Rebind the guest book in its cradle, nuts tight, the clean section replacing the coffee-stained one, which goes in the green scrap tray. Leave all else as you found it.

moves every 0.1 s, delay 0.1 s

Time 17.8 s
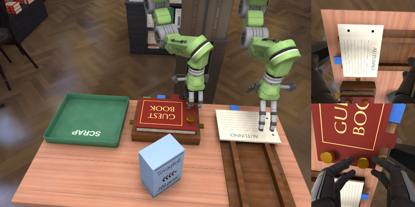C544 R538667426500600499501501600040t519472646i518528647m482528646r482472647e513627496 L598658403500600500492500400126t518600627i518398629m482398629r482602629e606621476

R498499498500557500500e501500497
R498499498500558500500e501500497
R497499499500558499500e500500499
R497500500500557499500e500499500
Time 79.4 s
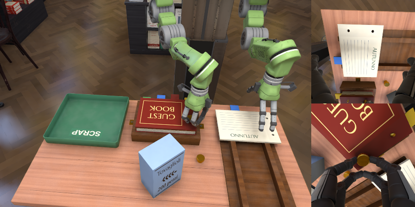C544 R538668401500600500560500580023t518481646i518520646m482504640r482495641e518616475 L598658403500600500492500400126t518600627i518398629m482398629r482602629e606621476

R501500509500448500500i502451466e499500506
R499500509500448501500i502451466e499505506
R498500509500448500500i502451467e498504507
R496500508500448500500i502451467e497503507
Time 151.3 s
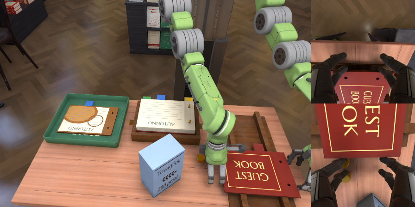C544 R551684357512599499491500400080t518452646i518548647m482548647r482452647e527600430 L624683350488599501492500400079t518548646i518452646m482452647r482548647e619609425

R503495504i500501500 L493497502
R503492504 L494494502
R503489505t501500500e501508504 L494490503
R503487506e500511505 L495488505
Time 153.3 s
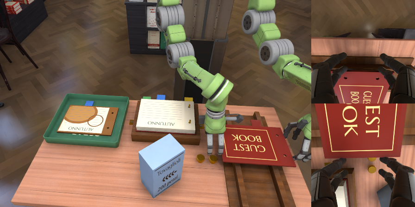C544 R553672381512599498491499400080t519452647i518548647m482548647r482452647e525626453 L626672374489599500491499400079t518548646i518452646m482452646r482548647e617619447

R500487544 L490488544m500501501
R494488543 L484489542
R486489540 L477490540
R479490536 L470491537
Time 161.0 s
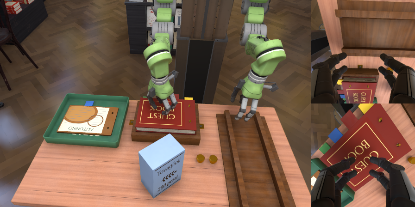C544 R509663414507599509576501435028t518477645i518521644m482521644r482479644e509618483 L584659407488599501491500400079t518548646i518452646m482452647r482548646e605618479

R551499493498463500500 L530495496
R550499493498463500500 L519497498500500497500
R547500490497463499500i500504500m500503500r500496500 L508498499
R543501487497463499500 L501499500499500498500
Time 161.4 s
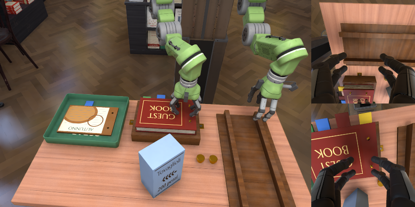C544 R531663410500600509599501487042t518470647i518528647m482529647r482472647e515615478 L598657405491600501491500400079t518548646i518452646m482452647r482548646e607617478

R536502481498463499500 L499499501499501498500
R530504476498462499500 L499499502500500498500
R523506469498462498500 L499500501500500498500
R517507464498463498500 L500500501500500498500
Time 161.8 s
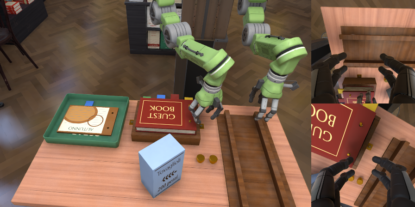C544 R548664401497600506590500543044t518470647i518530646m482530647r482470646e523613469 L599657405494600500491500400079t518548646i518452646m482452647r482548646e607617478

R513508460498463498500 L500499501500500498500
R511508459497463497500 L499499501500500498500
R510508459497463497500 L499500502500500498500
R508509461498465498500 L499500502500500498500
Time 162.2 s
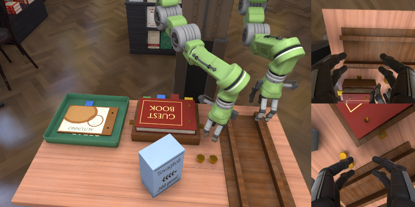C544 R555668384497600503552499586044t518470647i518530646m482530647r482470646e529608455 L599657404497600500491500400079t518548646i518452646m482452647r482548646e607617478

R506513469498472498500 L499499501500500498500
R503518479498481497500 L499499501
R500519490498491498500
R498515497
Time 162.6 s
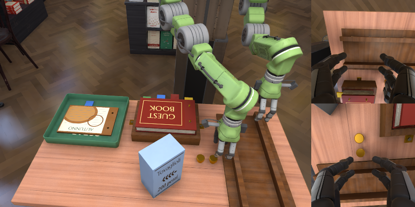C544 R559674370499600501511499599044t518470647i518530646m482530647r482470646e533602442 L599657404499600500491500400079t518548646i518452646m482452647r482548646e606617478

R497508500
R497502501
hold
hold
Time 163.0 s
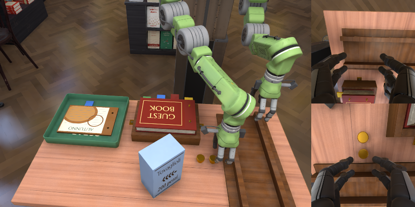C544 R559679369500600500509500600044t518470647i518530646m482530647r482470646e533603441 L599657405499600500491500400079t518548646i518452646m482452647r482548646e606617478

hold
hold
hold
R498499502 L498499502
hold
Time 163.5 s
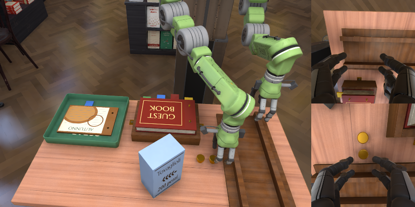C544 R559679369500600500509500600044t518470647i518530646m482530647r482470646e533604442 L599657405499600500491500400079t518548646i518452646m482452647r482548646e606617478

hold
R499499501 L499499501
hold
R499500501
R499505501
R499510502
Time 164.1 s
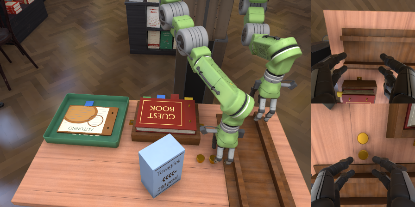C544 R558679369500600500509500600044t518470647i518530646m482530647r482470646e533604442 L599657405499600500491500400079t518548646i518452646m482452647r482548646e606617478

R499515502
R500517501
R500515501
R499509501500499500500
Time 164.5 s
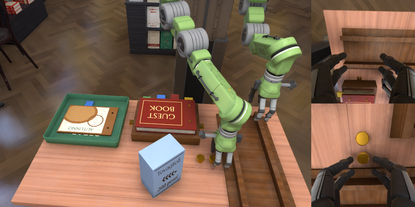C544 R558686369500600500509500600044t518470647i518530646m482530647r482470646e533605441 L599657405499600500491500400079t518548646i518452646m482452647r482548646e606617478

R499504502
hold
R499500502
Rt500503500i500498500m500497500r500503500
Rt500509500i500492500m500492500r500508500
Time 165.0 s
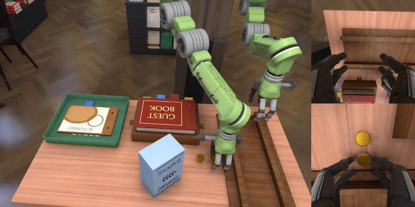C544 R558688369500600500508500600044t518470647i518530646m482530647r482470646e533606440 L599657405499600500491500400079t518548646i518452646m482452647r482548646e606617478

Rt500512500i500488500m500488500r500512500
Rt500512500i500488500m500488500r500512500
Rt500505500i500489500m500489500r500511500
Rt500500499i500501500m500495500r500505500
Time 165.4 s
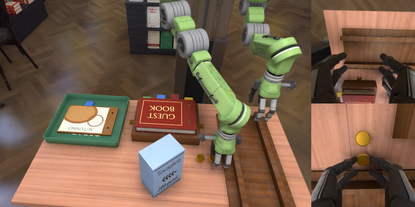C544 R558688369500600500508500600027t518479647i518522647m482520647r482480647e533606440 L599657405499600500491500400079t518548646i518452646m482452647r482548646e606617478

Rt500504499i500497499m500499500r500501500
Rt500518493i500478491m500483492r500517492
Rt500531486i500460479m500466479r500534479
Rt500538478i500449466m500457468r500543468
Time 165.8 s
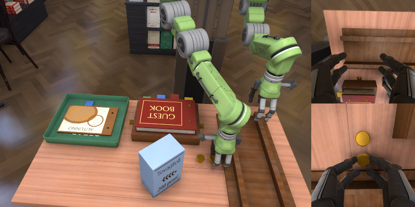C544 R558688369500600500508500600026t518481647i518522647m482513646r482487646e533606440 L599657405499600500491500400079t518548646i518452646m482452647r482548646e606617478

Rt500536478m500466474r500534474
Rt500535479m500467476r500533476
R499500501t500534480i500451468m500468477r500532477
hold
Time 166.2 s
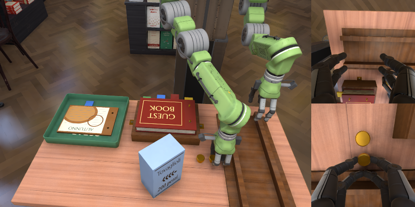C544 R558688370500600500508500600023t518483646i518522647m482505641r482495641e533606440 L599657405499600500491500400079t518548646i518452646m482452647r482548646e606617478

R499501502
hold
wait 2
R499493502
R499484502
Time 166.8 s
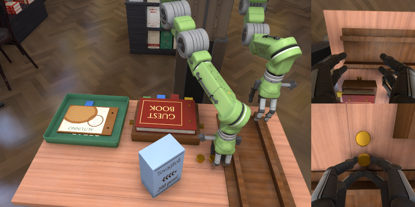C544 R558688369500600500508500600023t518483646i518522647m482505641r482495641e533606440 L599657405499600500491500400079t518548646i518452646m482452647r482548646e606617478

R500474501
R499470501
R499469501
R499469502
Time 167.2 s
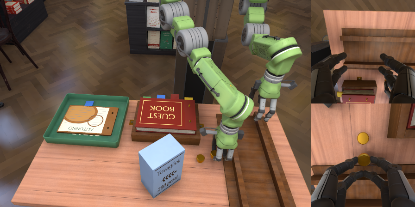C544 R558679369500600500508500600023t518483646i518522647m482505641r482495641e533604442 L599657405499600500491500400079t518548646i518452646m482452647r482548646e606617478

R499469502
R499469502
R497469505500495500500
R494470509500488500500e496496506
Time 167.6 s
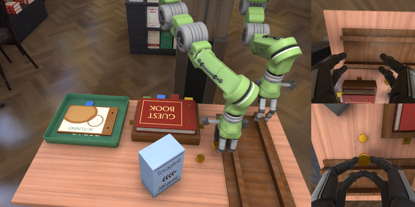C544 R558666370500600500508500600023t518483646i518522647m482505641r482495641e532600443 L599657405499600500491500400079t518548646i518452646m482452647r482548646e606617478

R489480517501478500500
R484492524501469500500
R482498527500464500500
R482499527500463500500
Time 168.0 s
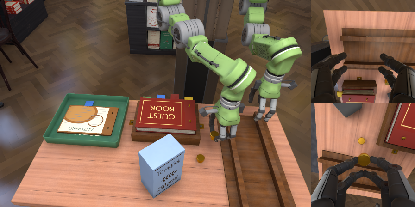C544 R554657376500600500477500597023t518483646i518522647m482505641r482495641e529600449 L599657405499600501491500400079t518548646i518452646m482452647r482548646e606617478

R482500527500463501500
R482501526500463501500
R482501526501463501500
R482500527501463501500e489506523
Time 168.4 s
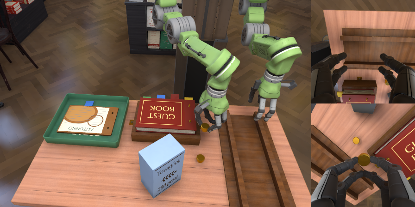C544 R547657388500600499429501570023t518483646i518522647m482505641r482495641e524603462 L599657405499600501491500400079t518548646i518452646m482452647r482548646e606617478

R482500527501464500500e489511523
R482500526501464500500t500533481e490514523 Le500500499
R482499526500463500500
R483500526500463501500
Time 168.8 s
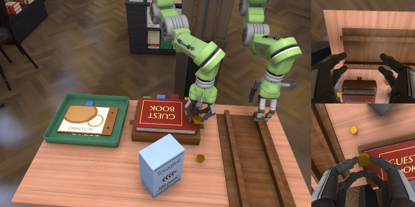C544 R539657399501600500403501522023t518483646i518522647m482505641r482495641e519607473 L599657405499600500491500400079t518548646i518452646m482452647r482548646e606617478

R484500525500466501500
R486501523501470500500
R490504516501479500500i500450467
R494507509501488501500
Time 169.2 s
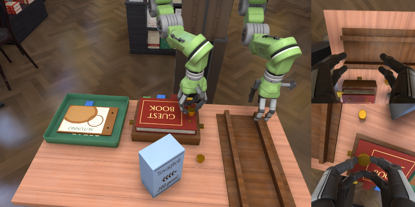C544 R532657410501600500404500471023t518483646i518522647m482505641r482495641e515610484 L598657405499600500491500400079t518548646i518452646m482452647r482548646e606617478

R498505504
R500502501500499500500
R500500501
hold
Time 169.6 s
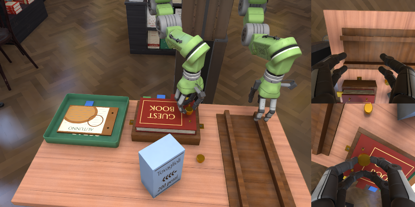C544 R531659412500600500408500461023t518483646i518522647m482505641r482495641e514611486 L598657405499600500491500400079t518548646i518452646m482452647r482548646e606617478

hold
hold
hold
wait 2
R500500500
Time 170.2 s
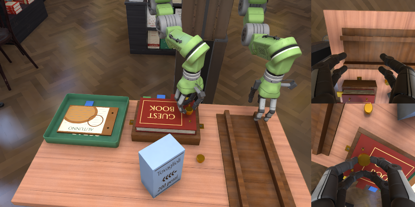C544 R531659412500600500408500461023t518483646i518522647m482505641r482495641e514611486 L598657405499600500491500400079t518548646i518452646m482452647r482548646e606617478

hold
hold
hold
R503504499
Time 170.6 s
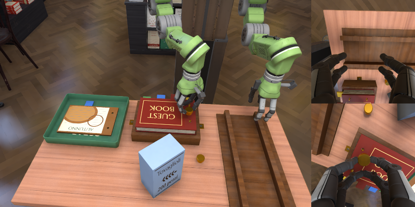C544 R531660411500600500408500461023t518483646i518522647m482505641r482495641e514611485 L598657405499600500491500400079t518548646i518452646m482452647r482548646e606617478

R505509496
R504512494
R503512495
R502510498
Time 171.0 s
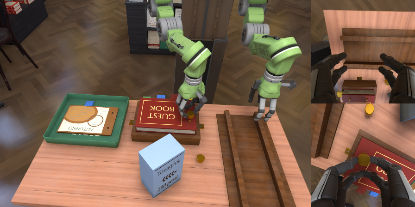C544 R533664409500600500408500461023t518483646i518522647m482505641r482495641e515613483 L598657405499600500491500400079t518548646i518452646m482452647r482548646e606617478

R501508500
R500506501
R500505501
hold
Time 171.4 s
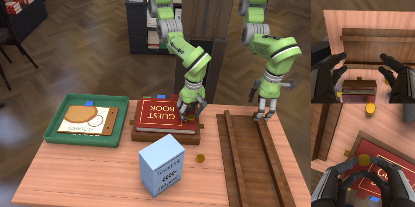C544 R533668409500600500408500461023t518483646i518522647m482505641r482495641e515615483 L598657405499600500491500400079t518548646i518452646m482452647r482548646e606617478

hold
hold
R503500501500523500500
R507500502500546500500
R508500501500554500500
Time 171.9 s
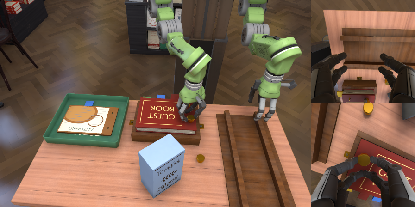C544 R534668409500600500403500475023t518483646i518522647m482505641r482495641e515616483 L598657405499600500491500400079t518548646i518452646m482452647r482548646e606617478

R508500499500554499500
R507500497500555499500
R506500496500555499500
R505500495500555500500
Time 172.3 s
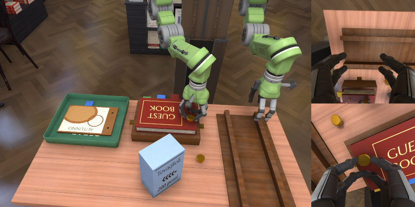C544 R537668408500600500416500554023t518483646i518522647m482505641r482495641e517620481 L598657405499600500491500400079t518548646i518452646m482452647r482548646e606617478

R503500494500555500500
R502500494500555499500
R500500493500554499500
R498500493500554500500
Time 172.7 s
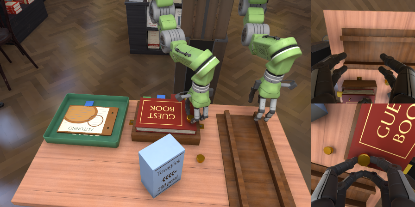C544 R539668405500600500483500599023t518483646i518522647m482505641r482495641e518624477 L599657405499600500491500400079t518548646i518452646m482452647r482548646e606617478

R497500494500555500500
R495500495500555500500i500450466
R494500496500555500500
R493500497500555500500
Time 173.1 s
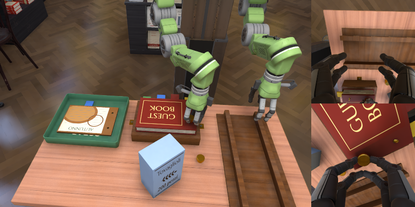C544 R537668401500600500561500579023t518483646i518521647m482505641r482495641e519627473 L598657405499600500491500400079t518548646i518452646m482452647r482548646e606617478

R492500499499555500500e498504497
R492500501499555500500m500467476r500533476e497501500
R492500502500554499500e497500501
R492500504500554499500i500449465e497500502
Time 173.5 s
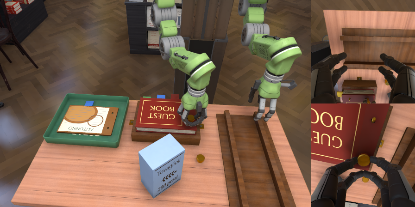C544 R534668400500600500600500507023t518483646i518521646m482505641r482495641e518629472 L598657405499600500491500400079t518548646i518452646m482452647r482548646e606617478

R492500505500555500500e497501503
R494500507500555500500e497500506 Le500501499
R495500508500555500500
R496500509500555500500
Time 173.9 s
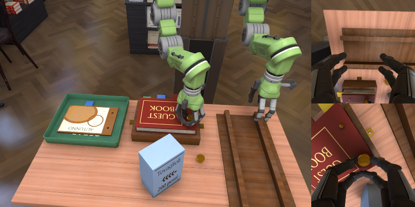C544 R531668402500600500573500431023t518483646i518521646m482505642r482495641e516629474 L598657405499600500491500400079t518548646i518452646m482452647r482548646e606617478

R498500509500555500500
R500500509500555500500
R501500509501551500500t500526487i500459477m500474483r500526483
R501500505501531500500t500509497i500484495m500490496r500510496
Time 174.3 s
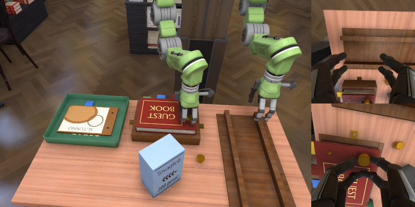C544 R530668405500600500498500400023t518483646i518521646m482505642r482495641e516633476 L598657405499600500491500400079t518548646i518452646m482452647r482548646e606617478

R500500500500507500500t500499500i500500501m500500501r500500501
R502499497500478500500t500499500i500501500m500501500r500499500
R504497494500455500500t500499499i500502500m500501499r500499499
R506495495500445500500t500499500i500502500m500501499r500499499
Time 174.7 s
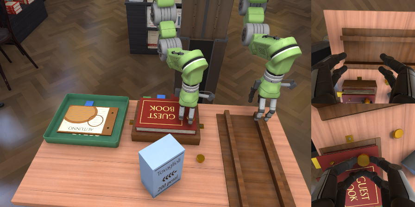C544 R530668405500600500484500401027t518480647i518523647m482507643r482493643e516633476 L598657405499600500491500400079t518548646i518452646m482452647r482548646e606618478

R507495497499443500500t500495500i500505500m500507501r500493501
R505497499499444500500t500491500i500508500m500516503r500484503
R503498499500444500500t500493500i500505499m500517503r500483503
R503499499500444500500i500501500m500514503r500486503
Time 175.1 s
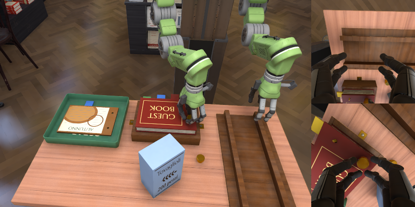C544 R533667403500600500563500423036t518476647i518527647m482513644r482487643e517629475 L599657405499600500491500400079t518548646i518452646m482452647r482548646e606617478

R503500500499445500500i500499500m500508502r500492502
R503499500499445500500m500505501r500495501
R502499501500444500500
R502499502500444500500
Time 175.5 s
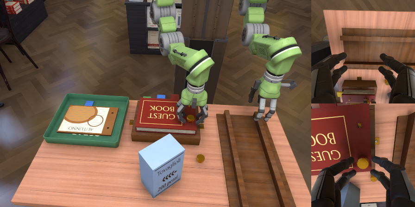C544 R534667403500600500600500496041t518472647i518529647m482526647r482474646e517625475 L598657405499600500491500400079t518548646i518452646m482452647r482548646e606617478

R503500503500445500500
R503500503500445500500
R502499503499444500500
R502500504499444500500
